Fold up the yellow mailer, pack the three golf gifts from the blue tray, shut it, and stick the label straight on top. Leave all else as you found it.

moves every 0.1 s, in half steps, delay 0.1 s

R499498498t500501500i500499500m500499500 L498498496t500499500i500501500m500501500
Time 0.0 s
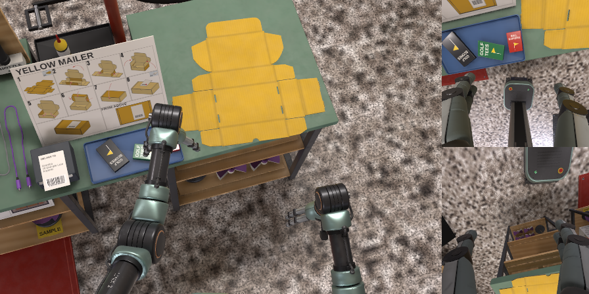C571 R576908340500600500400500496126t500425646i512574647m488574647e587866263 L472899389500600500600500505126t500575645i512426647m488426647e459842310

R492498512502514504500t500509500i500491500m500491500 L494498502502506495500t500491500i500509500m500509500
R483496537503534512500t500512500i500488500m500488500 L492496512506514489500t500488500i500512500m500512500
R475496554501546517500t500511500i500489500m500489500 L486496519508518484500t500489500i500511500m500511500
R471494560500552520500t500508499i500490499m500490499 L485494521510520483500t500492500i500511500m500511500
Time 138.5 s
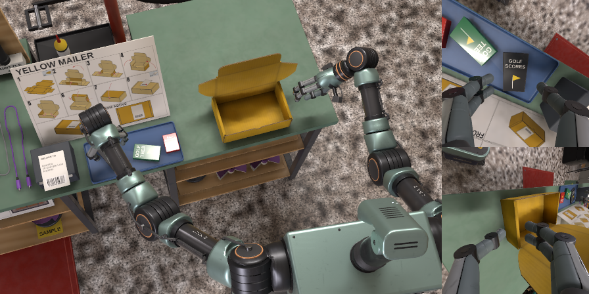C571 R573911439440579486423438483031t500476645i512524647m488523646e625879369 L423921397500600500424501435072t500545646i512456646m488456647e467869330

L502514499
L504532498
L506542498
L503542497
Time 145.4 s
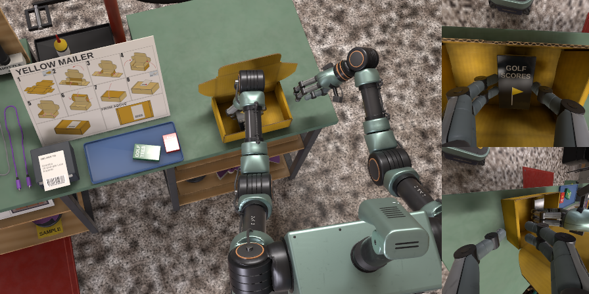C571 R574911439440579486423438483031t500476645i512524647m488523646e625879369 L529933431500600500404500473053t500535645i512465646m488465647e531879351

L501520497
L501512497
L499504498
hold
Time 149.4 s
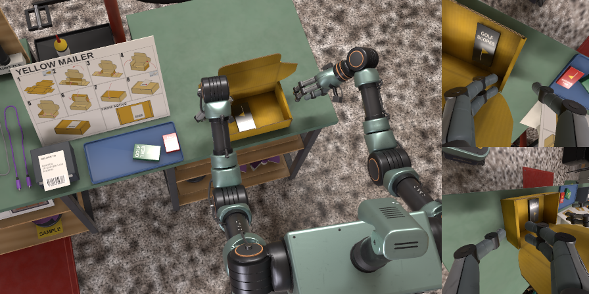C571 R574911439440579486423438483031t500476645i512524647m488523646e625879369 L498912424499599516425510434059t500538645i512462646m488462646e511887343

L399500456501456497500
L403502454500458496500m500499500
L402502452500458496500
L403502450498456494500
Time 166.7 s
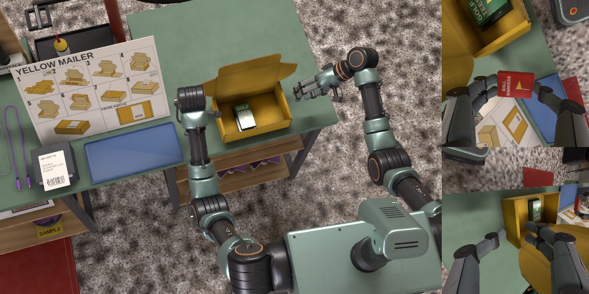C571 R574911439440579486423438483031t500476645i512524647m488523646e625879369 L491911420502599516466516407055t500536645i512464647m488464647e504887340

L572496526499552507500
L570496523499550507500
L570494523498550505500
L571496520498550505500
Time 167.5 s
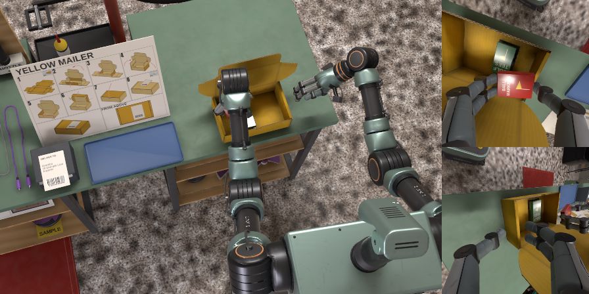C571 R574911439440579486423438483031t500476645i512524647m488523646e625879369 L522910429503599510411508455055t500536645i512464647m488464647e527881349

L553538508483536507500
L534542503483524507500
L515524500491512504500
hold
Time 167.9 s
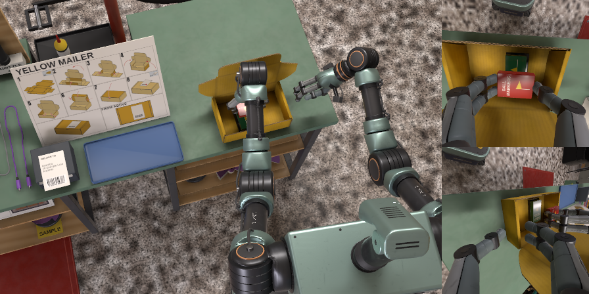C571 R574912439440579486423438483031t500476645i512524647m488523646e625879369 L530917431500600500404500473055t500536645i512464647m488464647e532877353

hold
L500496496
hold
L501506497
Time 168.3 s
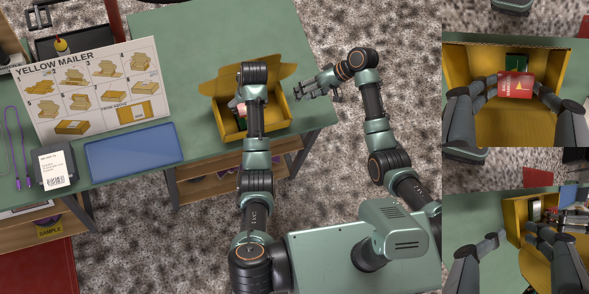C571 R574911439440579486423438483031t500476645i512524647m488523646e625879369 L529917431500600500404500473055t500536645i512464647m488464647e532877353

L499522498
L497536497
L497540497
L499534498
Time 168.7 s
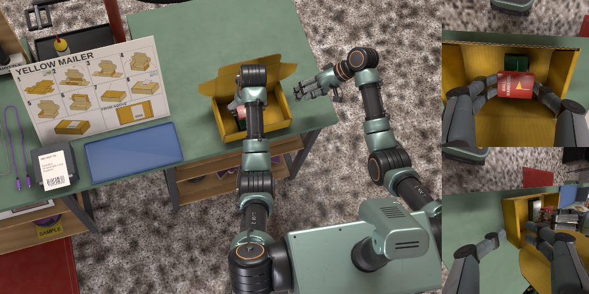C571 R574911439440579486423438483031t500476645i512524647m488523646e625879369 L529924431500600500404500473055t500536645i512464647m488464647e532878352

L501530497
L500524496
L498518496
L499508498
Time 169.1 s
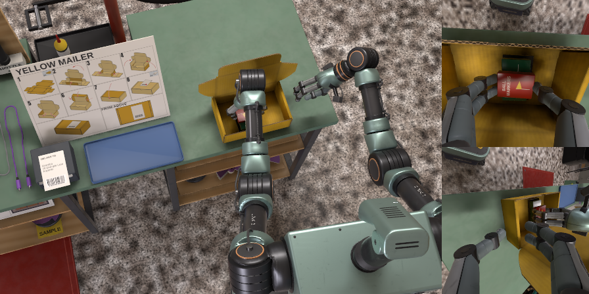C571 R574911439440579486423438483031t500476645i512524647m488523646e625879369 L529929431500600500404500473055t500536645i512464647m488464647e531879351

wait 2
Lt500492499i500507499m500507499
Lt500497500i500502500m500502500
Lt500501500i500499500m500499500
Lt500502500i500498500m500498500
Lt500503500i500497500m500497500
Lt500504500i500496500m500496500
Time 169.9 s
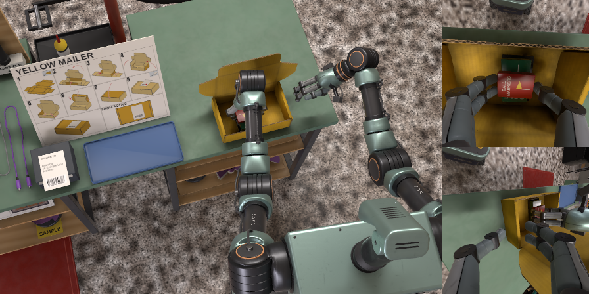C571 R574911439440579486423438483031t500476645i512524647m488523646e625879369 L529930431500600500404500473059t500539646i512463647m488462647e531879351

Lt500506500i500494500m500494500
hold
hold
Li500498500
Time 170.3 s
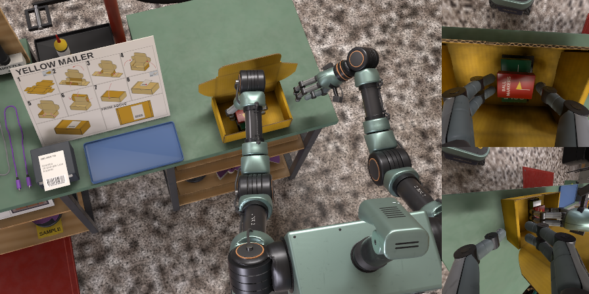C571 R574911439440579486423438483031t500476645i512524647m488523646e625879369 L529930431500600500404500473070t500545646i512457647m488457647e531879351

hold
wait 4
L499490498
L499478498
L501450497502500499500
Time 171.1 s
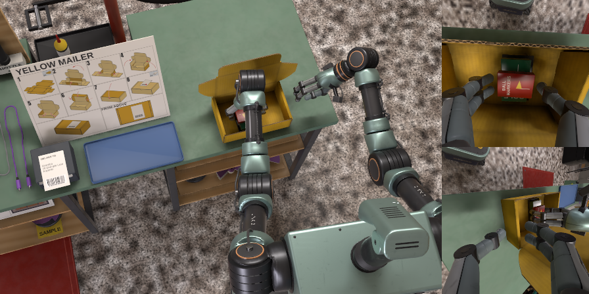C571 R574911439440579486423438483031t500476645i512524647m488523646e625879369 L529928431500600500404500473071t500545646i512456647m488456647e531879351

L500424496504500498500
L500410496512500497500
L500412496518500497500
L500444494514500496500
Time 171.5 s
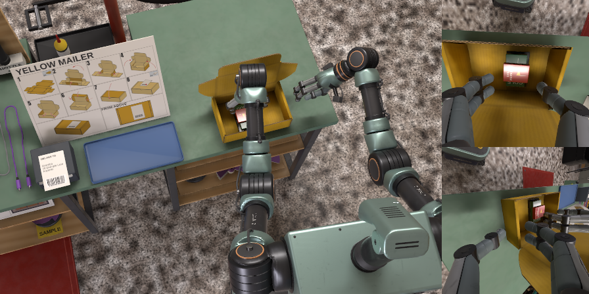C571 R574911439440579486423438483031t500476645i512524647m488523646e625879369 L529911431502600509404504473071t500545646i512456647m488456647e533879350

L498480496
hold
L500498500
hold
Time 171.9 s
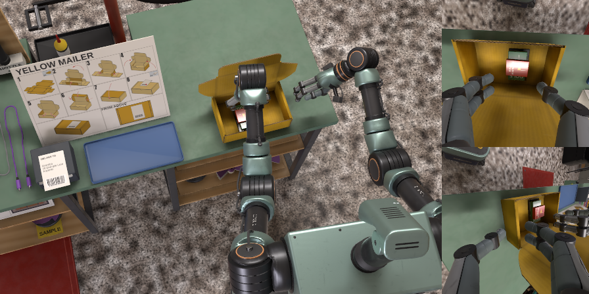C571 R574911439440579486423438483031t500476645i512524647m488523646e625879369 L529909431503599510404505473071t500545646i512456647m488456647e533880350

hold
R519494503492520501500 L486502493501480493500
R536490509486540504500 L473506487504462483500
R546488511483548505500 L466506486505454481500
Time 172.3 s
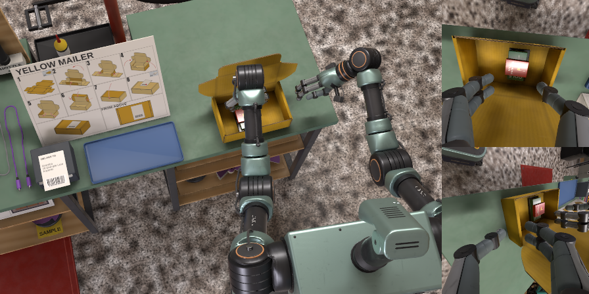C571 R577911440437577491422437497031t500476645i512524647m488523646e628881368 L527910430507599512409511460071t500545646i512456647m488456647e530882349

R542486508481548506500 L467504483502454480500
R544484507479548507500 L467502483502452480500
R545482503479546507500 L468502481502452478500
R545480499478548509500 L469498478500452478500
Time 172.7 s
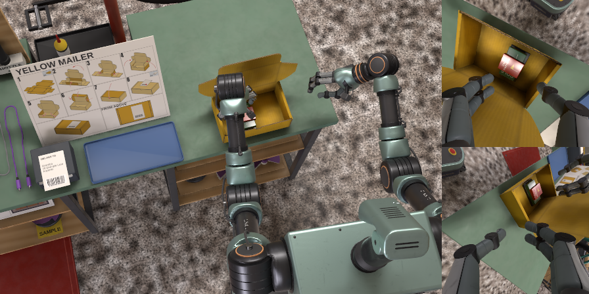C571 R587908442433574503430436532031t500476645i512524647m488523646e636886364 L520911427516597518430524433072t500545646i512456647m488456647e521886344

R542478496479546511500 L470496476499454477500
R541476489477546512500 L472494475499454477500
R538472486475544513500 L475494471497456477500
R535472481474542515500 L476496469494456476500
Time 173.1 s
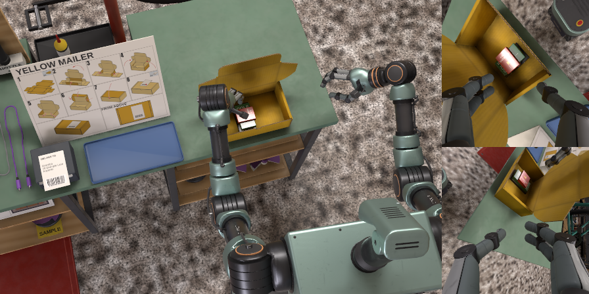C571 R595903441430570514452439563031t500476645i512524647m488523646e646890359 L514910422525594523461532414072t500545646i512456647m488456647e512891338

R534470477472542516500 L478496468494454474500
R531468470470540517500 L481496465491456473500
R527466465470538517500 L486494460489458474500
R522464458466538518500 L489496457487458473500
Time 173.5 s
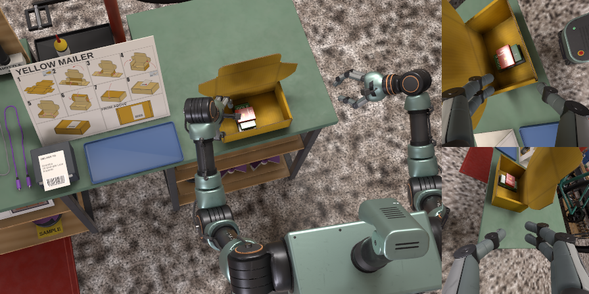C571 R602896436427565521481451585031t500476645i512524647m488523646e657893352 L510909415534590527497530405072t500545646i512456647m488456647e501894329

R516464454467536520500 L492496456487460473500
R512464445463534520500 L493496453484460472500
R507464439461530521500 L496494450481460471500
R501464435461528521500 L502494447477462471500
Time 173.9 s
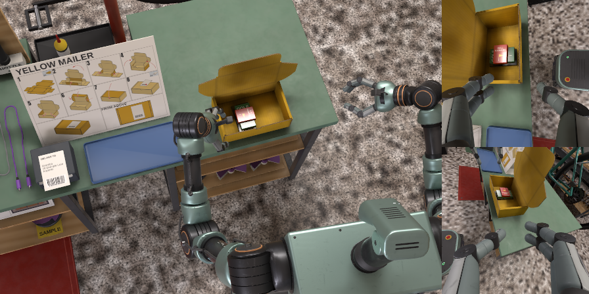C571 R604889425424560524509474596031t500476645i512524647m488523646e667893345 L509908406543586528530516406072t500545646i512456647m488456647e492895319

R497466430460526519500 L505494446475464471500
R494466422456524519500 L511492443473466472500
R491470421457520516500 L512488445474470474500
R494482448472512510500 L509492464482480484500
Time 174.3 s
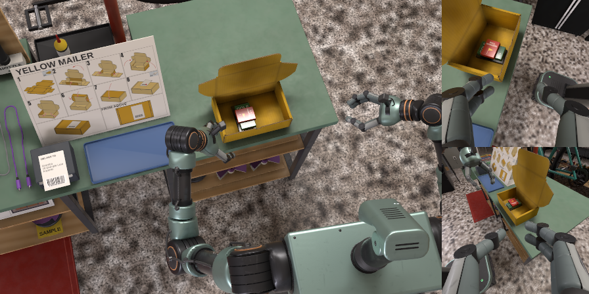C571 R603882410420557520528505596031t500476645i512524647m488523646e678892337 L512907394553581525553492415072t500545646i512456647m488456647e483894308

L503496486492492492500
R499498498
hold
hold
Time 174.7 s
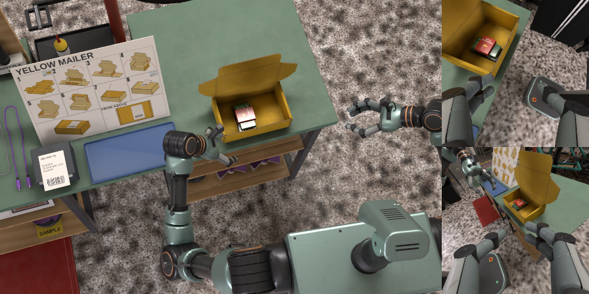C571 R602881407420557519529510595031t500476645i512524647m488523646e679891337 L512907393555580524555487418072t500545646i512456647m488456647e482893307

hold
hold
R503498497 L498498496
hold
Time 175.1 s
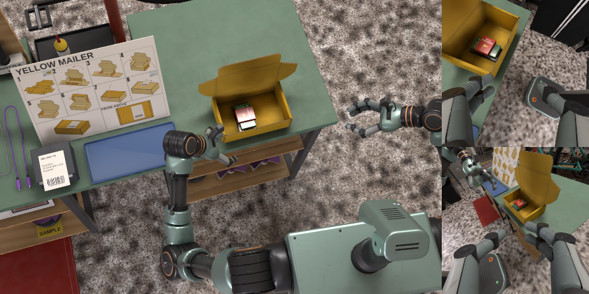C571 R602881407420557519529510595031t500476645i512524647m488523646e679891336 L512906393555580524555487418072t500545646i512456647m488456647e481893307

hold
hold
R499494498 L501494497
R499482498e498486501 L501484497e501486502
R501472497e497474499 L499474498e501474502
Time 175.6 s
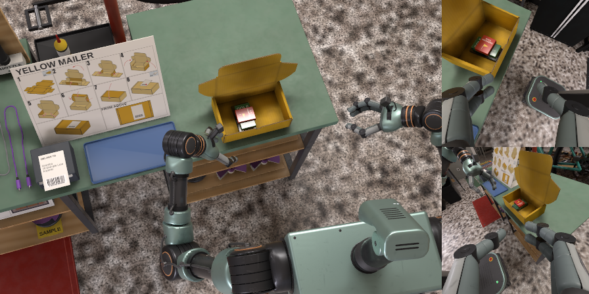C571 R602881407420557519529510595031t500476645i512524647m488523646e679890337 L512906393555580524555487418072t500545646i512456647m488456647e481892307

R501474497e499474498 L499474498e502474499
hold
hold
hold
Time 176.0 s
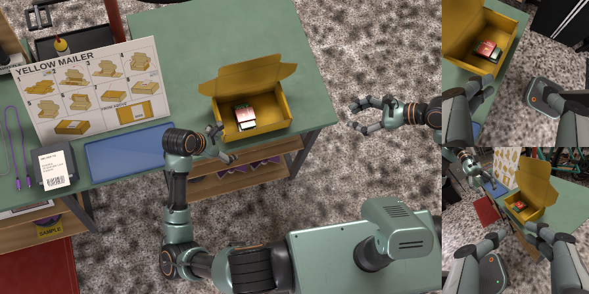C571 R602877407420557519529510595031t500476645i512524647m488523646e679887336 L512902393555580524555487418072t500545646i512456647m488456647e481889307

hold
hold
B501500500
B508502503
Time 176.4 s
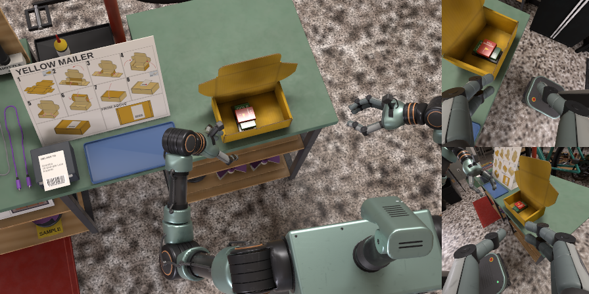C571 R602877407420556519529510595031t500476645i512524647m488523646e679887337 L512902393555580524555487418072t500545646i512456647m488456647e481889307

B521506509
B536510515
B548514519
B555516521
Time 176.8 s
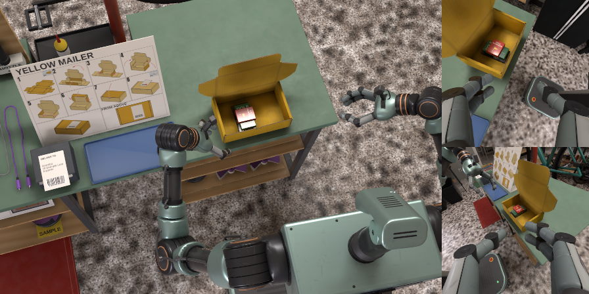C571 R593876419419556516526510596031t500476645i512524647m488523646e672887352 L503902401554580526558487420072t500545646i512456647m488456647e475889315

B557517523
L497498499 B550514521
B542512518
B528508512
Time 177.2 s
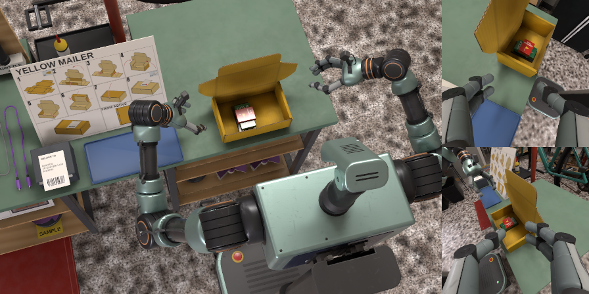C571 R573877442418557510520510598031t500476645i512524647m488523646e657886378 L484902418552580529563486424072t500545646i512456647m488456647e463889328

R509494490501500502500 B513504506
hold
hold
R503498497
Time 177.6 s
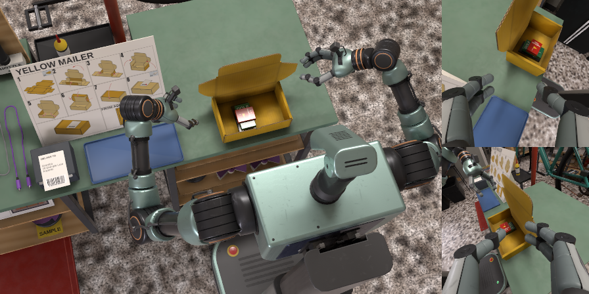C571 R571876443418556510518510598031t500476645i512524647m488523646e656886381 L482902419552580530564487424072t500545646i512456647m488456647e461889330

hold
hold
hold
hold
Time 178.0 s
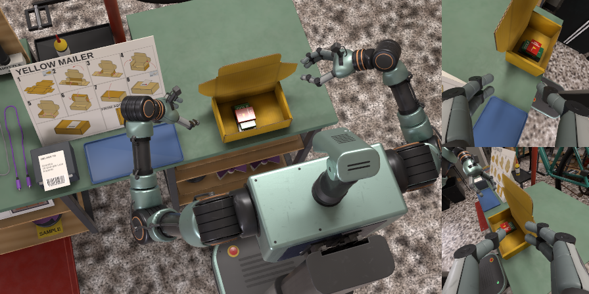C571 R570877444418556509518511598031t500476645i512524647m488523646e655887382 L482902420552580530564487424072t500545646i512456647m488456647e461889331

hold
hold
hold
R491512493502500506500t500493500i500507500m500507500 L502498504514518503500t500507500i500493500m500493500
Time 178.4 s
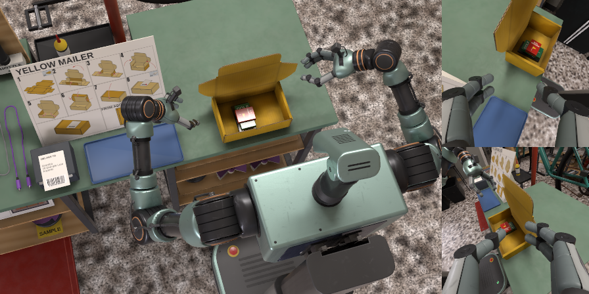C571 R570877443418556510518510598031t500476645i512524647m488523646e655886382 L482902419552580530564487424072t500545646i512456647m488456647e461889330

R481526486505500511500t500492500m500508500 L506498508528536505500t500510500i500490500m500490500
R476534480508500514500i500506500 L508498508534542508500t500509500i500491500m500491500
R478534479508500514500 L508496508536542509500
R480534478509502516500 L506496508537542511500
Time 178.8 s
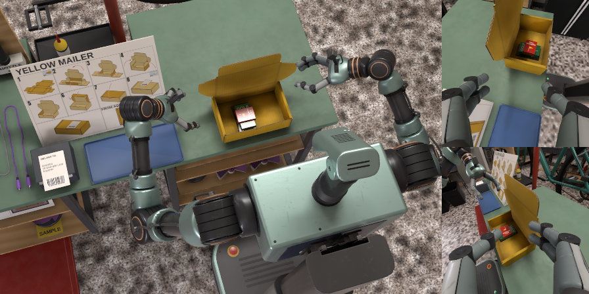C571 R566883440413548512517507598045t500468645i512530647m488531646e653891373 L483902421556576532540509409091t500555646i512447647m488447647e461889330

R483534479510504513500 L506496508537540511500
R484536476510506513500 L506496508539540510500
R486534476510508513500 L504496509539540510500
R487536475512510512500 L504496509539538510500
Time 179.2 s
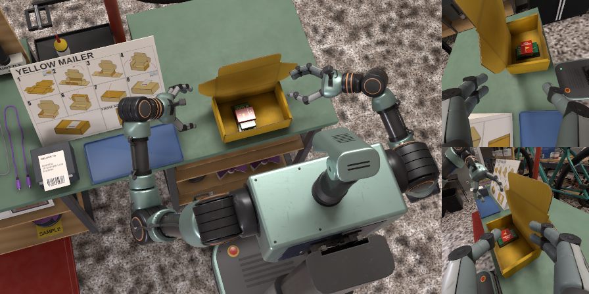C571 R562890436409538519521502598046t500468645i512531647m488531646e650895359 L484901424561571535511536407092t500555646i512446647m488446647e461889330

R493536477511512511500 L506496508540536512500
R496538476510512509500 L504496509542536513500
R499534477509514507500 L504496509542536513500
R502534478510516504500 L504496509542536513500
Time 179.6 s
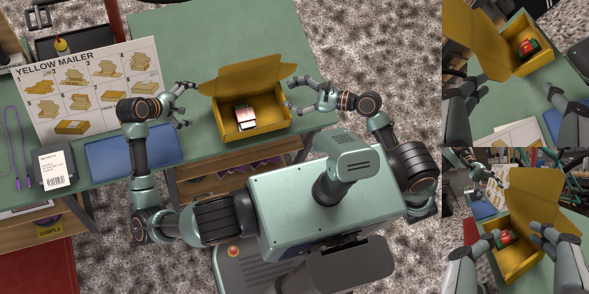C571 R561898432409530529530497595046t500468645i512531647m488531646e646897344 L485900426565565539484562423092t500555646i512446647m488446647e461889330

R504534479510516502500 L502494510542534513500
R509534479510516502500 L502494510543532515500
R510532478509516501500 L501494508544532516500
R510532478508516499500 L502494510546530516500
